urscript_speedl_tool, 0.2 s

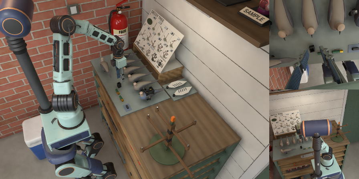R -97 988 1072, 2 100 1, 56 -1 -83, 40. Base. Camera 1092, 0 72 70, 100 0 0

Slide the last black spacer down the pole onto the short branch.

speedl(in_tool([-0.028, -0.045, 0.079, 0.03, -0.08, -0.01]), a=5)
rq_move(181)
set_base([0.000, 0.000, 0.00])
